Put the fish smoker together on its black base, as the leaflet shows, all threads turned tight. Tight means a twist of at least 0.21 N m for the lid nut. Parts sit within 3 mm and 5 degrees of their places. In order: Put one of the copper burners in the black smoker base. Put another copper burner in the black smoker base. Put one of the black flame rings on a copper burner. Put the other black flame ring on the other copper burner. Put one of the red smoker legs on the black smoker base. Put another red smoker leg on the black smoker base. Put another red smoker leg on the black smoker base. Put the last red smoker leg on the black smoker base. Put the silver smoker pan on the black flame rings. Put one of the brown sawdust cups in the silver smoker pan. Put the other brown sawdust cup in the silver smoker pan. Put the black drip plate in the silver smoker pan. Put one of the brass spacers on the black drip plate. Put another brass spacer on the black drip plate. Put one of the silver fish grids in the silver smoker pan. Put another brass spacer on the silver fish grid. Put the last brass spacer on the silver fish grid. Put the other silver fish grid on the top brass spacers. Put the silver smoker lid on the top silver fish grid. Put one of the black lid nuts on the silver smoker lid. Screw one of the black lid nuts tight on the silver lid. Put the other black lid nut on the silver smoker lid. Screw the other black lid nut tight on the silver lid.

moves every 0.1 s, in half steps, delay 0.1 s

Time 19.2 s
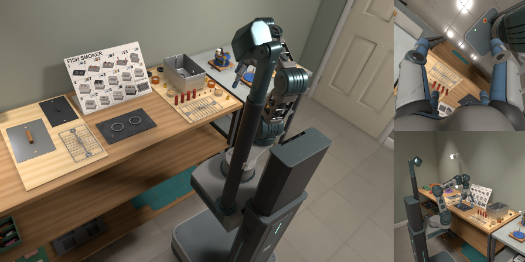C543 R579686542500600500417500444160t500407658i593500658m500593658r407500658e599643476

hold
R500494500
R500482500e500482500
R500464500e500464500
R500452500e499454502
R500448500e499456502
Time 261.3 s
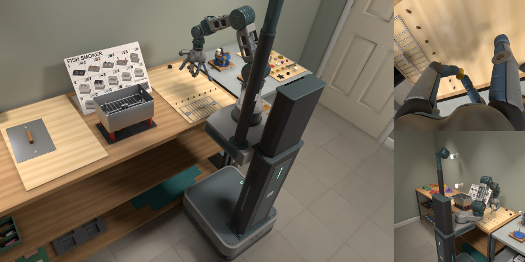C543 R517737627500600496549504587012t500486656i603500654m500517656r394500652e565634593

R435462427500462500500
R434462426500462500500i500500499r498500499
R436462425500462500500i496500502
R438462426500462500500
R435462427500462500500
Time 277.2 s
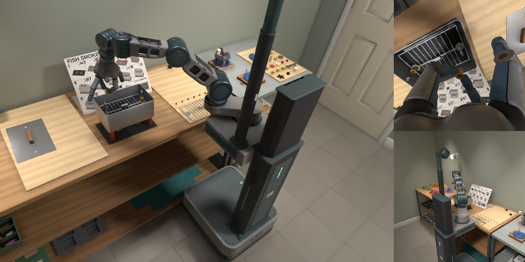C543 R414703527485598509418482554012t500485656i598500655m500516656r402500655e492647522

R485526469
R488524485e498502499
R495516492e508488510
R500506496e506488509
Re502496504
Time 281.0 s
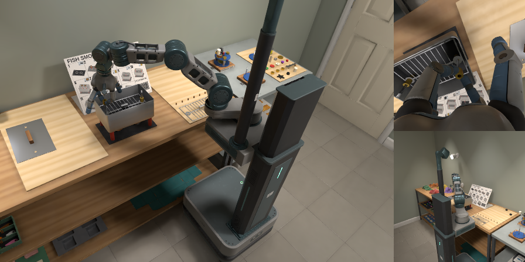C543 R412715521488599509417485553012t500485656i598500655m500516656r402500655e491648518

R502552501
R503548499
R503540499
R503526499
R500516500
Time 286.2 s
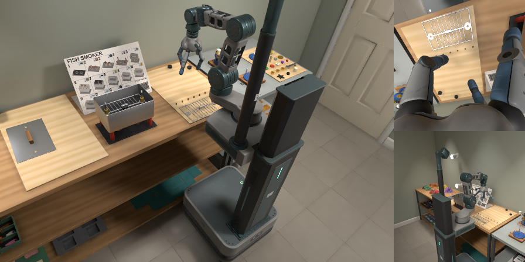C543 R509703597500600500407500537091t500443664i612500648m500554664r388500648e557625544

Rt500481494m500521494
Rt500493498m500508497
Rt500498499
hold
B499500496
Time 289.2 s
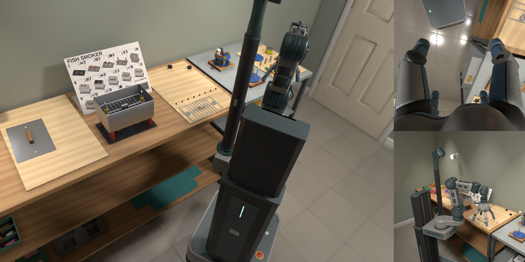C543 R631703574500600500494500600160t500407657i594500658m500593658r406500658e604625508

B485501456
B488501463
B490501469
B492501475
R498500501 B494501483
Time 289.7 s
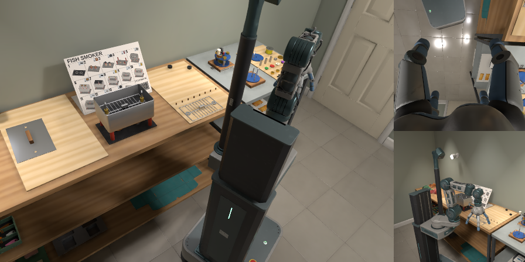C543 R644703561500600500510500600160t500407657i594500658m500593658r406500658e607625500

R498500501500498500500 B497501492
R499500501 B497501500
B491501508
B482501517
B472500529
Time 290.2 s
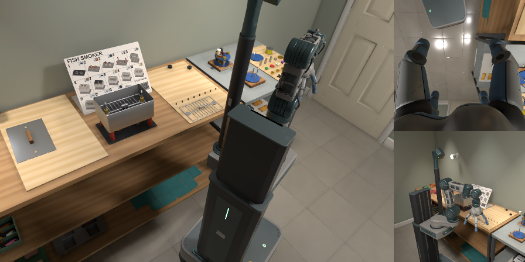C543 R644703557500600500512500599160t500407657i594500658m500593658r406500658e606625497

R496498498 B463499541
B455498549
B449498554
R499500498 B443497559
B438496564
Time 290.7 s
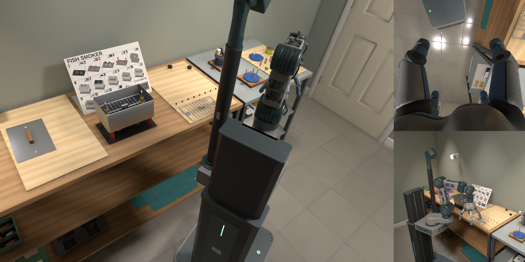C543 R618703546500600500499500600160t500407657i594500658m500593658r406500658e588625481

B434495567
R499498498 B432495566
B431495565
B432494564
B434494562
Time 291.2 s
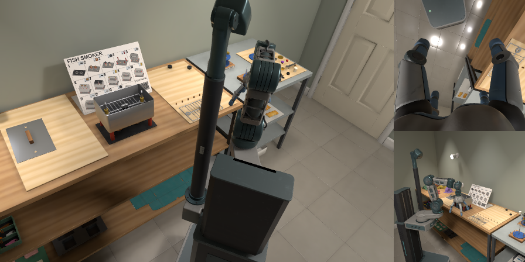C543 R576703520500600500475500597160t500407657i594500658m500593658r406500658e563625450

B437495556
B441496550
B446496546
B453497541
R502500502 B461497532
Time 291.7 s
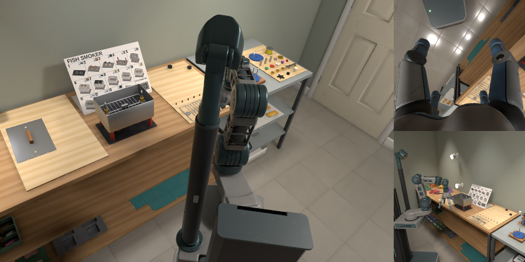C543 R544703487500600500455500589160t500407657i594500658m500593658r406500658e546625416

B470498524
B479498516
R502502504 B488498508
B497498504
B507498507
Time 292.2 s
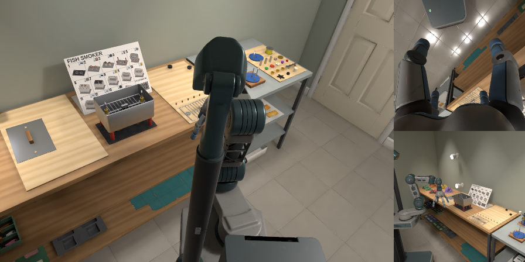C543 R534703470500600500447500585160t500407657i594500658m500593658r406500658e542625400

B516499516
R500500502 B525499530
R498500500 B534500541
B542501549
R498502502 B549502556
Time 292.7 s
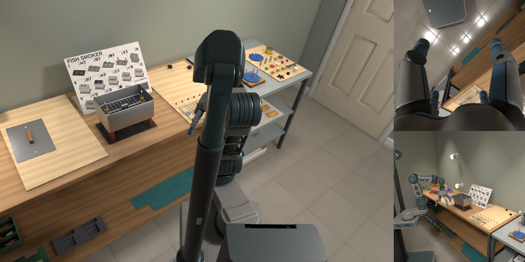C543 R529702480500600500443500582160t500407657i594500658m500593658r406500658e540625410

B555503560
B561504564
B565505567
R498500502 B567505568
B569506567
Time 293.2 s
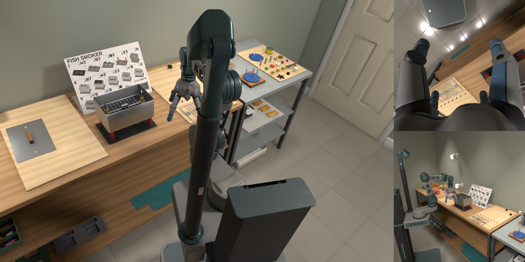C543 R502703503500600500427500569160t500407657i594500658m500593658r406500658e527625436

B569506566
B568506564
B565506559
B562505554
B557504548
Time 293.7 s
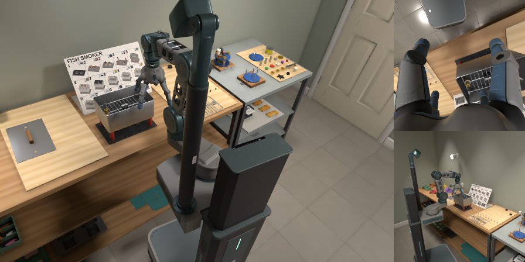C543 R464703522500600500413500549160t500407657i594500658m500593658r406500658e505625464

B551504542
B544503537
B536503529
R503500499 B528502521
B519502513
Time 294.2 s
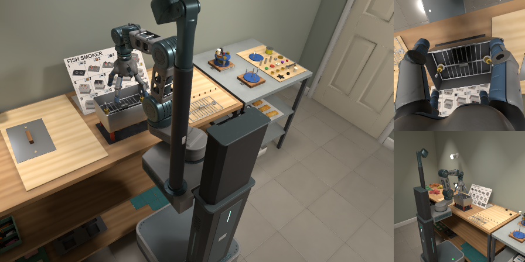C543 R435703531500600500406500534160t500407657i594500658m500593658r406500658e485625481

R504498501 B509502505
hold
hold
hold
hold
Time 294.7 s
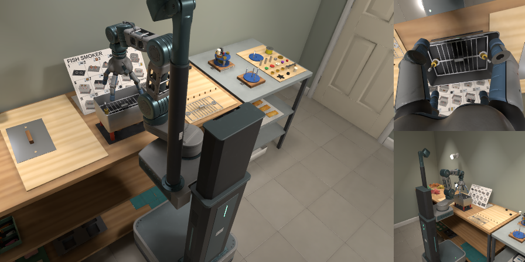C543 R431702533500600500405500532160t500407657i594500658m500593658r406500658e482625484

hold
R500500500
hold
hold
hold
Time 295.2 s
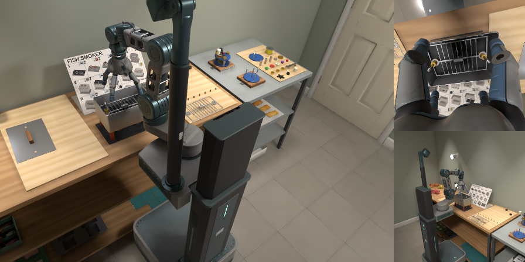C543 R431703533500600500405500531160t500407657i594500658m500593658r406500658e482625484

R515500506500502500500t500507500i493500500m500493500r507500500 B500500500
R534502515500504500500t500512500i488500500m500488500r512500500
R560504530500508500500t500511500i489500500m500489500r511500500
R582508541500514500500t500511499i490500499m500490499r510500499
R594512545500518500500t500511500i489500500m500489500r510500500
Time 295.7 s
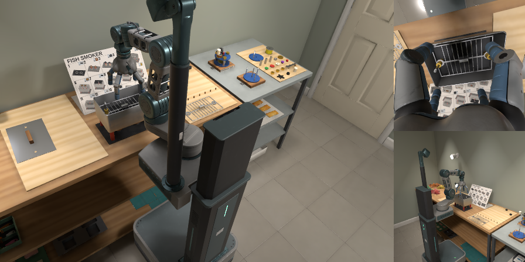C543 R437703536500600500406500534146t500418658i583500658m500583658r417500658e485626483

R598516546500518500500t500512500i489500500m500489500r511500500
R597516547500518500500t500512500i489500500m500489500r511500500
R597518547500518497500t500512500i489500500m500489500r511500500
R598518546500518497500t500512500i489500500m500489500r511500500
R598518546501518498500t500512500i489500500m500489500r511500500
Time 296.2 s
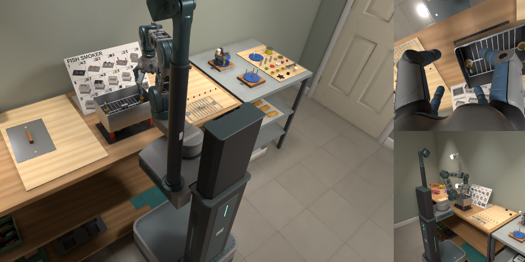C543 R463707549499600500413499549111t500437657i567500658m500567658r432500658e490627483

R597518547501518498500t500512500i489500500m500489500r511500500
R595520546501516498500t500512500i488500500m500488500r511500500
R591534545500516500500t500512500i488500500m500488500r512500500
R586550542500516500500t500512500i488500500m500488500r512500500
R580562537501516498500t500512500i487500500m500487500r513500500
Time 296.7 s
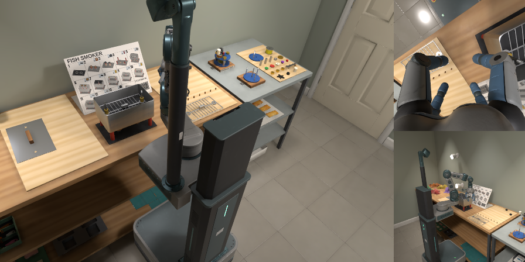C543 R488713561499600500422499562075t500456658i550500658m500550658r449500658e492626493

R576568535501514498500t500505500i487500500m500487500r513500500
R575570536501514498500t500505500i488500500m500488500r513500500
R574570538501514498500t500505499i494500498m500494498r506500498
R574570538501514498500t500503500i496500500m500496500r505500500
R574570535501514498500t500504498i492500497m500492497r508500497
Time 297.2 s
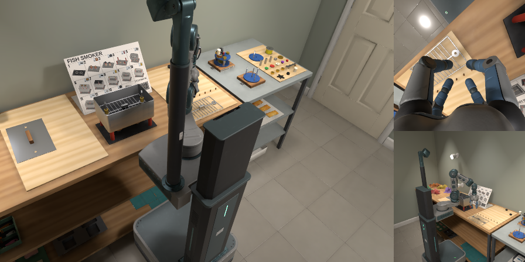C543 R509731571499600499431500572046t500468657i533500658m500533658r467500658e500624513

R571566535501512498500t500499500i498500500m500499500r502500500
R565562534501512498500
R552554527503510500500t500498501
R538544519m500501501
R520532510
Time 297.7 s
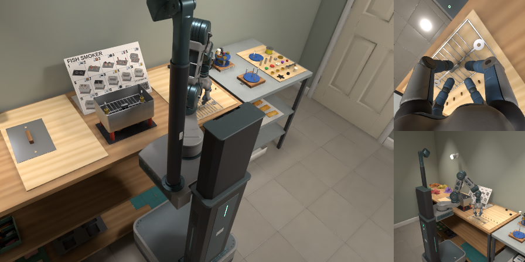C543 R527748579499600499439500579043t500469657i530500657m500531657r470500657e513629535

R506522505
hold
R499502502
hold
hold
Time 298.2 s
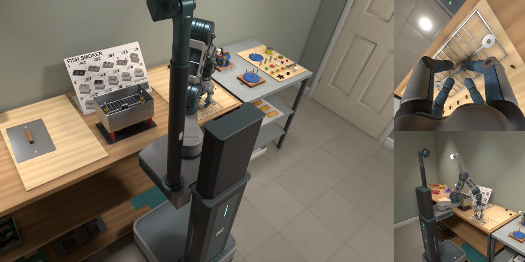C543 R530753581500600500439500580043t500469657i530500657m500531658r470500657e516631540

R498512499498502499500
R498522496
R500524497
R501518498
hold
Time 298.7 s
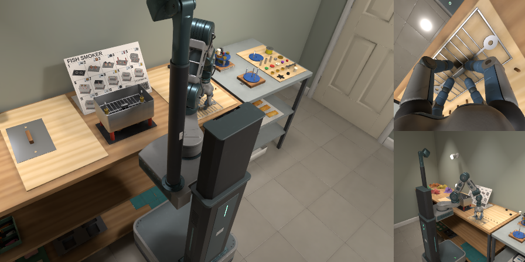C543 R530757580500600499440501580043t500469657i530500657m500531658r470500657e516632542

hold
hold
R500502500t500505500i496500500m500495500r504500500
hold
Rt500505500m500495500r504500500
Rt500505500i496500500m500495500r504500500
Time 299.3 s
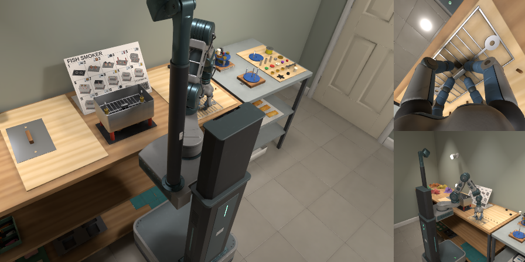C543 R530758581500600499440501580036t500472657i528500657m500528658r472500657e517633543

Rt500505500i496500500m500495500r504500500
Rt500505500i501500500m500495500r499500500
Rt500505500m500495500r499500500
Rt500505500m500495500
Rt500505500m500495500
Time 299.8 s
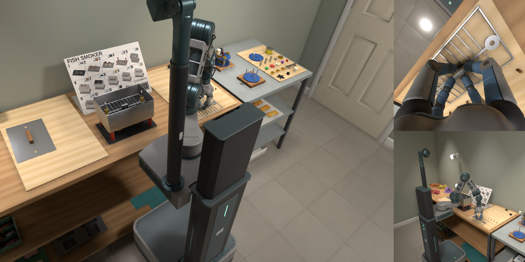C543 R530758581500600499440501580022t500480657i527500658m500521658r473500658e517633543

Rt500505500m500495500
Rt500505500m500495500
Rt500505500m500495500
Rt500500499m500497500
Rt500506496i490500496m500490494r510500496
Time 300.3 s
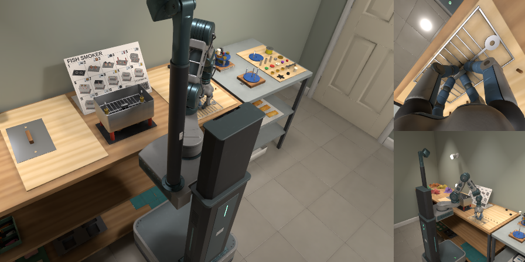C543 R530758580500600499440501580009t500486658i528500657m500515658r473500658e517633543

Rt500513492i480500491m500480487r520500490
Rt500518490i474500487m500474482r527500486
Rr525500487
Ri476500488
R500498500
R500494500
R500490500
